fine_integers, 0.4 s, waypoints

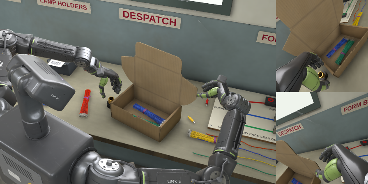R 641 -217 211, -1 84 -54, 100 2 3, 30, tips 15 24 124, 21 69 125, 4 69 125, -13 70 121, -28 72 110. L 509 145 119, -11 -8 -99, -93 36 8, 50, tips 15 -14 124, 21 -79 125, 4 -79 125, -12 -80 122, -28 -82 110. Base. Camera -381 -629 1114, 62 44 -64, 57 -82 0
64083,-21714,21127,-15896,-16546,-8944,3031,1481,2395,12438,2138,6919,12501,389,6935,12485,-1279,7039,12120,-2787,7196,10964,50864,14469,11892,17049,-24705,48,5001,1493,-1437,12436,2096,-7932,12511,371,-7944,12524,-1222,-7965,12153,-2779,-8176,10956,0,0,0

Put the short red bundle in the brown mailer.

64097,-21699,21116,-15891,-16539,-8947,3003,1493,2394,12442,2138,6858,12551,390,7000,12507,-1282,7033,12123,-2780,7180,10963,49476,24275,10373,11498,-28784,43,5003,1502,-1413,12436,2092,-7947,12510,374,-7878,12521,-1204,-7985,12152,-2778,-8195,10954,5,10,0
